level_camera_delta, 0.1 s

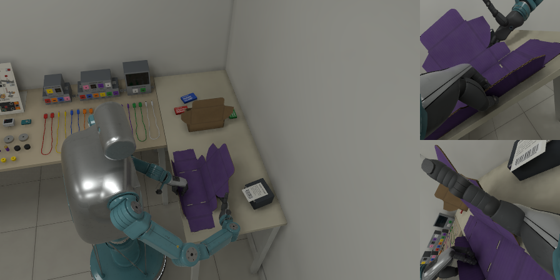R 94 1517 854, -81 4 58, 54 44 72, 88, tips 122 2 32, 21 103 125, 4 106 125. L -51 1565 903, 14 98 -11, -96 10 -25, 0, tips 15 -34 123, 20 -46 124, 6 -47 124. Base. Camera 2387, 5 78 63, 100 -6 0

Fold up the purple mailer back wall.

R499499500500500500498t500498499i500495502m500500500 L499500500500500500500t503476490i499515492m499507496 B500500500
